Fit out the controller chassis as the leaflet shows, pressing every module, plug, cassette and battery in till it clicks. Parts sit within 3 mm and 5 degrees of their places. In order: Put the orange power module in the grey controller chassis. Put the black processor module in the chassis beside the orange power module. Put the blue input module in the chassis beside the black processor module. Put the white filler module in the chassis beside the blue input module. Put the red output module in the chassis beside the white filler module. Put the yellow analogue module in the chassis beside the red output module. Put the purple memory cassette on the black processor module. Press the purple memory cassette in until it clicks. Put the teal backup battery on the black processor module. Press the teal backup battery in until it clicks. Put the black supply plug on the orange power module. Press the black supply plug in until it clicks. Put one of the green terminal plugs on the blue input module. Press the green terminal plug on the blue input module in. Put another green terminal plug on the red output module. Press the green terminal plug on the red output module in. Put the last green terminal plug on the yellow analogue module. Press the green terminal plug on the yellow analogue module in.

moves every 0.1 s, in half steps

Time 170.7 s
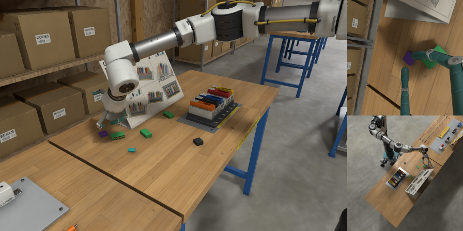C529 R436618453463579549547562437097t500375686i517510699m483510699e541524442

hold
hold
Rt500514508i506504500m494504500
Rt500525512
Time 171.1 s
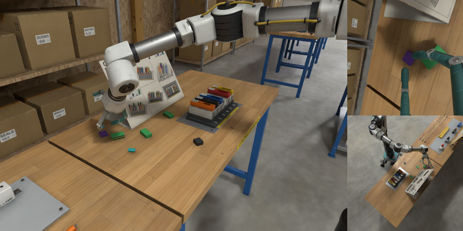C529 R436618453463579549547561437096t500383690i520512699m480512699e541524442

Rt500524511m495503500
Rt500527510
Rt500528508
Rt500528506
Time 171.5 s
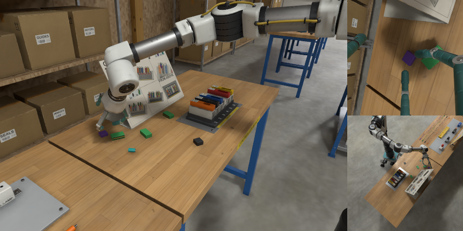C529 R436618453463579549547561437076t500420704i523514699m477513699e541524442

Rt500528504
Rt500528502
Rt500528500
Rt500528498
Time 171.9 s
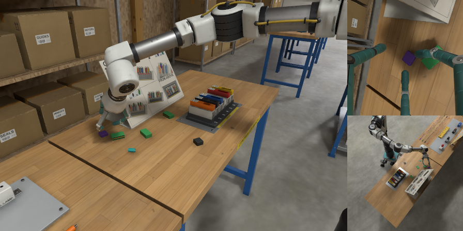C529 R436618453463579549547561437052t500457706i523514699m477513699e541524442

Rt500528497
Rt500527495
Rt500527493
R500498498t500513496
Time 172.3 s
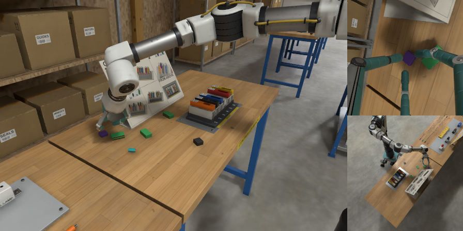C529 R436618453463579549547561437028t500492699i523514699m477513699e541524442

R494510500t500512496
R486524501t500512495
R480540505t500512495
R476546507t500512495
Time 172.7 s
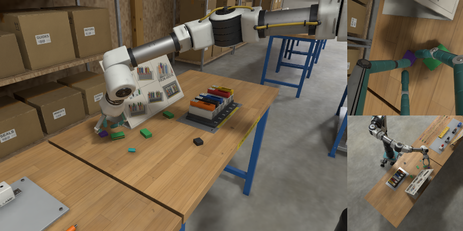C529 R433623453463579549547561437027t500506694i523514699m477513699e540527439

R480546509t500511494
R486536509t500511494
R494526508t500511494
R498514504t500511493
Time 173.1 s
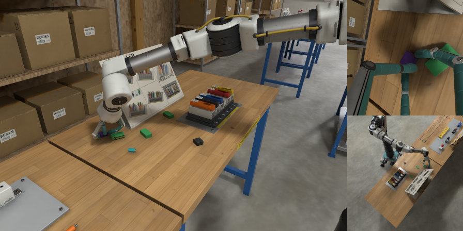C529 R431630455464579549547561437037t500521687i523514699m477513699e538533433

R500506500t500510493
Rt500510493
Rt500510492
Rt500510492
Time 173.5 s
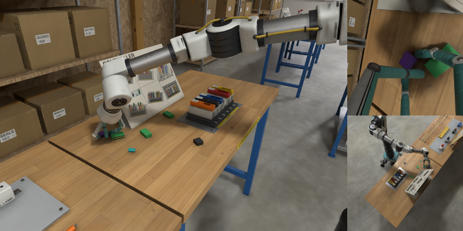C529 R430630456463579549547561437046t500534676i523514699m477513699e538534432

Rt500509492
R504494496t500509491
R510482495t500509491
R518466491t500508491
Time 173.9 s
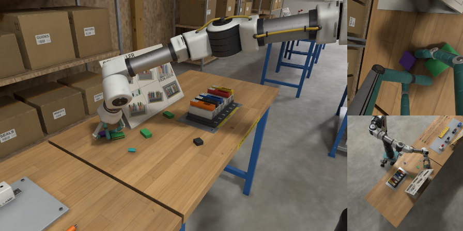C529 R431629455463579549547561437054t500546665i523514699m477513699e538534433

R531444486t500508491
R541428478t500505492
R552410471t500504493
R558402467
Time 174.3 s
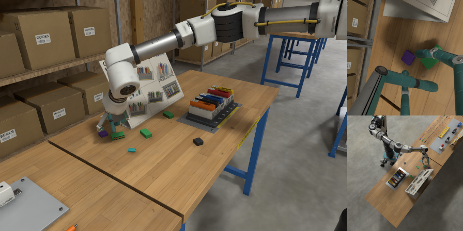C529 R438617452463579549547562437058t500553655i523514699m477513699e542525442

R558404467
R554412469
R543430472e519456527
R533446476e513464519
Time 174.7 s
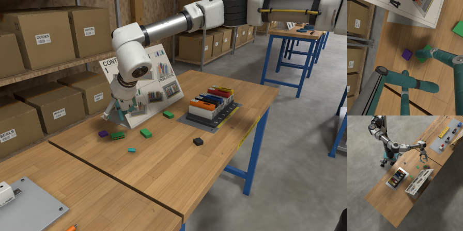C529 R446603447462579549547562437059t500553654i523514699m477513699e547515451

R521468485
R510482493
R504492496
hold
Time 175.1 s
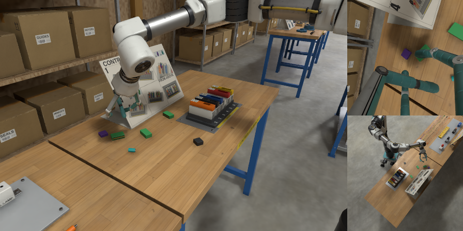C529 R448600446463579549547561437059t500553654i523514699m477513699e548511452

hold
B500502504
B501511516
B502523532
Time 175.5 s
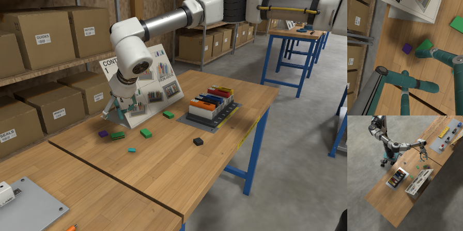C529 R445600440461579547549561438059t500553654i523514699m477513699e545511449

B503536547
B503545559
B502550567
B502551570
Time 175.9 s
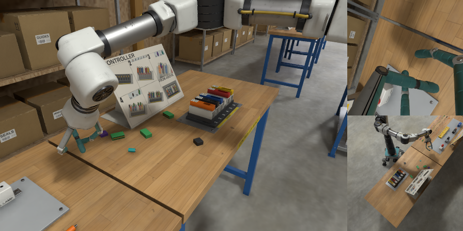C529 R424600386454579540560561448059t500553654i523514699m477513699e523511417

B502548567
B502542560
B502534550
B502524535
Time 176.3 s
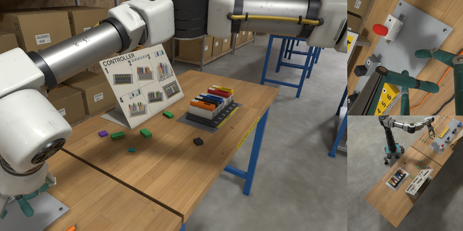C529 R415600337448579533567562459059t500553654i523514699m477513699e506511383

B501512518
B505502510
B515496515
B528494528
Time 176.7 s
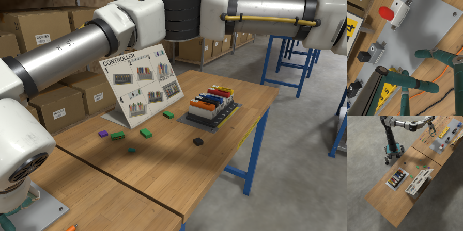C529 R410599329446579530569562462059t500553654i523514699m477513699e500512377

B540493541
B551492551
B558491558
B562490562
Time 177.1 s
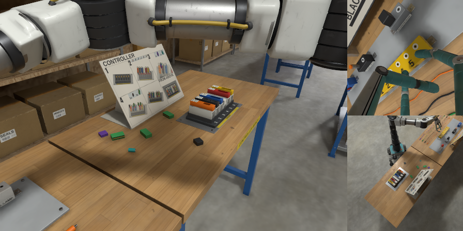C529 R385600297442579521574561473059t500553654i523514699m477513699e470512359

B562490562
B559490559
B552490553
B542491543
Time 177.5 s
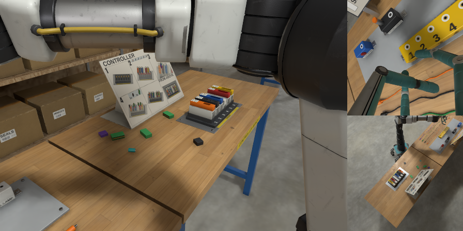C529 R364601259440579511578561486059t500553654i523514699m477513699e437511334

B530494531
R508494502500500502500 B516497517
hold
hold
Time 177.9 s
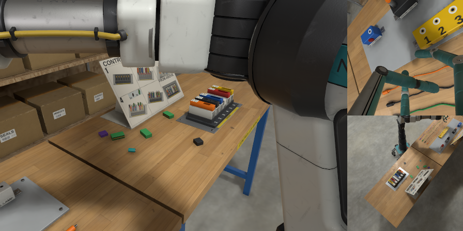C529 R361600249439579509578562489059t500553654i523514699m477513699e426511324

hold
hold
hold
hold
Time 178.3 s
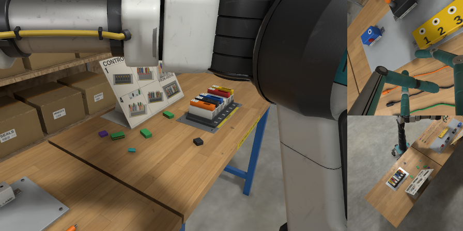C529 R361600249439579509578562489059t500553654i523514699m477513699e427511324

hold
hold
hold
R509496520
R518494543
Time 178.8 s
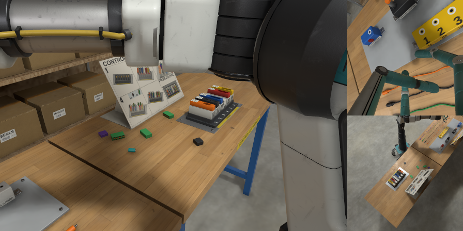C529 R361600250439579509578562489059t500553654i523514699m477513699e427511325

R526494573
R533494596498504498500
R538494618496510496500
R543492634492520492500
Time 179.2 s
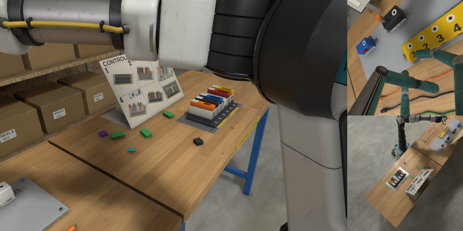C529 R366600265440579509578561487059t500553654i523514699m477513699e426509340

R547494643491528488500e519490627
R547494643487536483500
R545494640487542481500
R545496638487546481500
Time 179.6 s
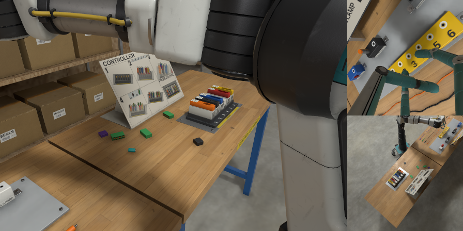C529 R374599290448585513578553468059t500553654i523514699m477513699e430508362

R543496636489548481500
R543498634489550481500
R541498632491552482500
R541500632493554484500
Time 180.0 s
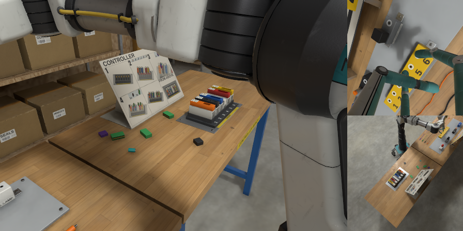C529 R382600314463591520570541442059t500553654i523514699m477513699e438510380

R541500630495556484500e550508579
R541502630497556484500e552504575
R539502628499556484500
R539504628501558486500
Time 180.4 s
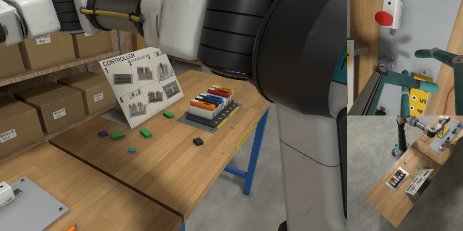C529 R389601338479594527551534421059t500553654i523514699m477513699e447511394

R539506628503558486500
R539508628505560486500
R539508628507558486500
R539508628509558488500
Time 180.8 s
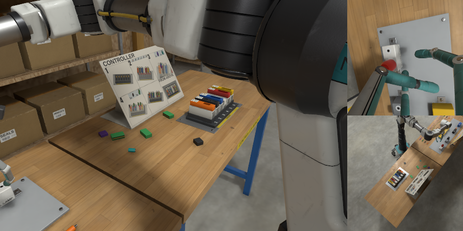C529 R397603360498595532523532408059t500553654i523514699m477513699e455513403

R537508628513558489500
R539510628514558491500
R539512628516558491500
R539512628518556491500
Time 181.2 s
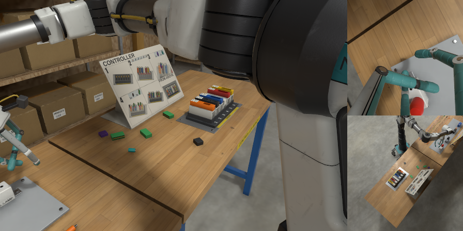C529 R404605383516592537492538408059t500553654i523514699m477513699e462515409

R539514628520556491500
R539516628524554491500
R539518628526554491500
R541518630528552493500
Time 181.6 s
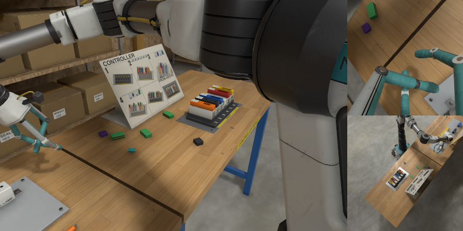C529 R412607406534585540466551421059t500553654i523514699m477513699e465516412

R541520632528550493500
R543524632528546493500
R543526632528540495500
R542528626526536495500
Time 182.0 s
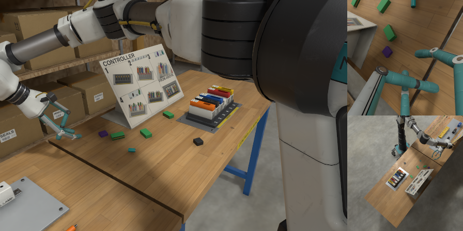C529 R419611429549577541449564443059t500553654i523514699m477513699e465517412

R538528612520526497500
R533528592514516499500
R525524563
R518518541
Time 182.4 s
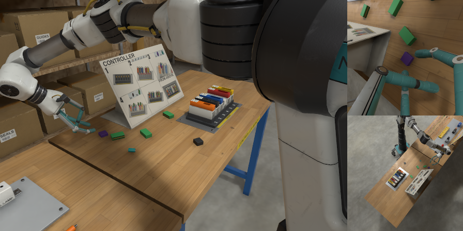C529 R425616447556572542443570456059t500553654i523514699m477513699e464519411

R511510521502500502500
hold
hold
hold
hold
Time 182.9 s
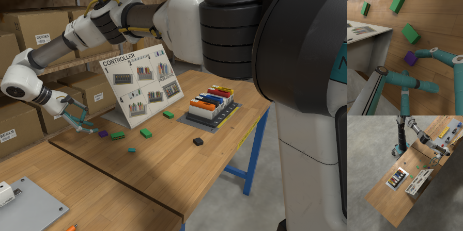C529 R426618450555572542443570456059t500553654i523514699m477513699e464519411

hold
R506496496
R506496494
hold
hold
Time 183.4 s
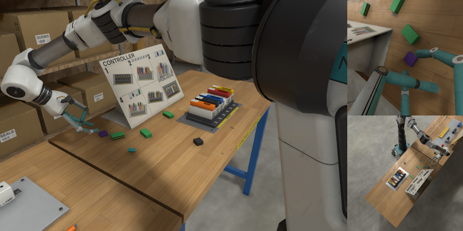C529 R426618449555572542443570456059t500553654i523514699m477513699e465519411

hold
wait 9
R506510508
R509522516
R513538525
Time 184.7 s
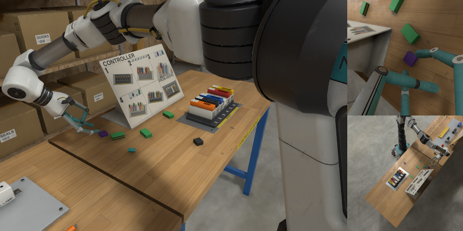C529 R427620450555572542443570457059t500553654i523514699m477513699e464520411

R515544527
R517542523
R517536517
R515524511498500500500
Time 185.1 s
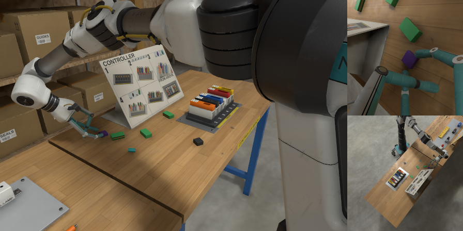C529 R429628455556572542443570457059t500553654i523514699m477513699e461523408

R512514505
hold
hold
R506496498
hold
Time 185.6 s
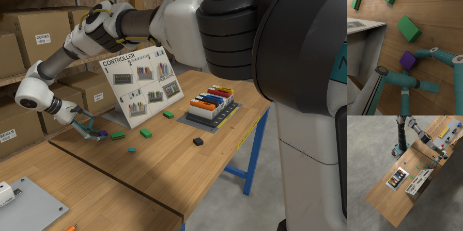C529 R430630456556572542443570456058t500553654i523514699m477513699e461524408

hold
Ri493496500
Ri490494497m506497500
Ri490494497m511494497
Ri490494496
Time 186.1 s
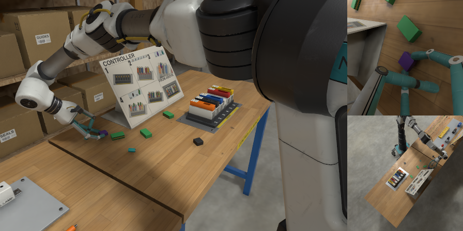C529 R430630456556572542443570456051t500553654i517508697m479511699e461524408

Ri489495496
Ri488497496m507498498
Ri489499497m508499498
Ri491501498
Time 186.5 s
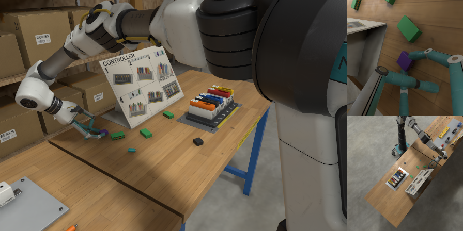C529 R430630456556572542443570456049t500553654i515505696m479509699e461524408

hold
Rm510498497
hold
hold
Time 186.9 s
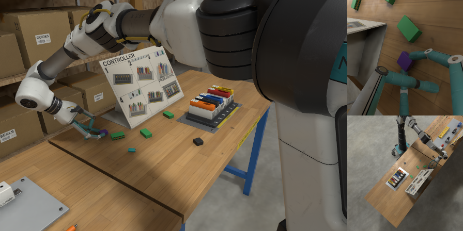C529 R430630456556572542443570456049t500553654i515506697m479509698e461524408

R506480496
R506462496
R510440493
R515424485
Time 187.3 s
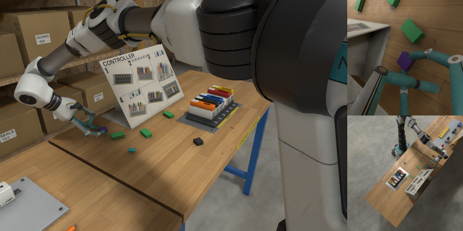C529 R430626455556572542443569456049t500553654i515506697m479509698e463521410

R523410475
R530402463
R536408458
R538422454
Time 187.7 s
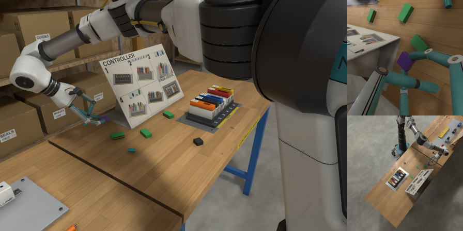C529 R434610450555572542443569456049t500553654i515506697m479509698e475516418

R534444458
R528462463
R519478477
hold
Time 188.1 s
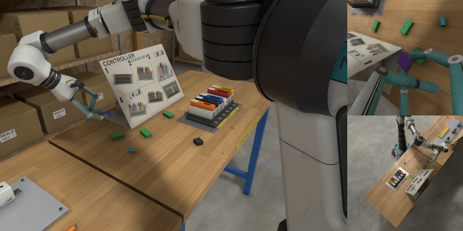C529 R439603444555572542443569456049t500553654i515506697m479509698e481514422

hold
hold
hold
hold
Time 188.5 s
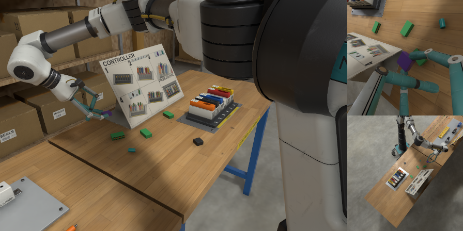C529 R439603444556572542443570456049t500553654i515506697m479509698e481514422

hold
hold
R502498498
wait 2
B497501497
B489504490
B477508479
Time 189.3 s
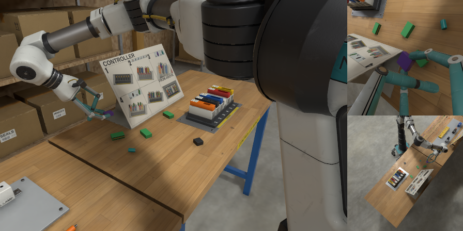C529 R442603445557572541443570457049t500553654i515506697m479509698e485514423

B465513467
B455517457
B447520450
B441522446
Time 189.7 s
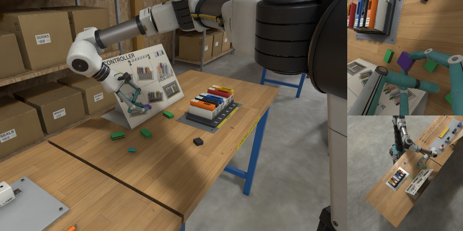C529 R480603461561572534438570464049t500553654i515506697m479509698e520514434

B439523443
B440523443
B443522446
B448519451
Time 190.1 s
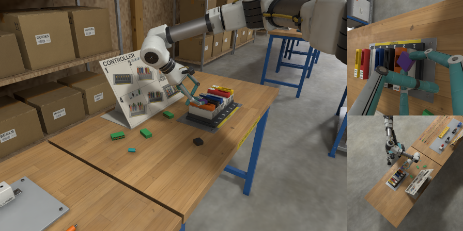C529 R535603474565572524433569474049t500553654i515506697m479509698e570514441

B457515458
B467512468
B479508480
B491502491
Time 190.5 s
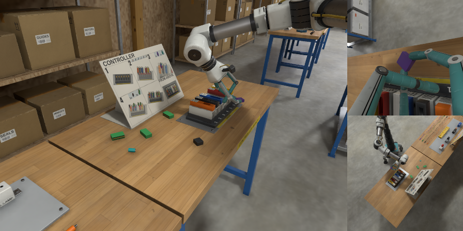C529 R569602478567572517430569481049t500553654i515506697m479509698e599514441

B501495493
B507485487
B510474477
R502502506500500500500 B513464467
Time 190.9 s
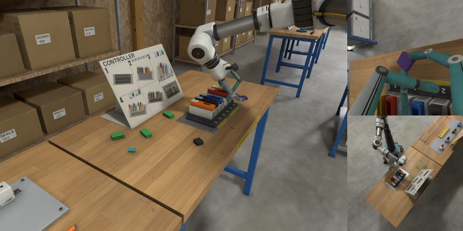C529 R573602484568572515430570484049t500553654i515506697m479509698e602514447

B515457460
R502502504 B517450454
B517446450
B518445447
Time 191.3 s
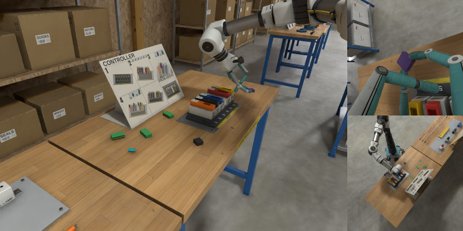C529 R589603509570572505429570494049t500553654i515506697m479509698e612514467

B518446447
B517448450
B516452455
B514459461
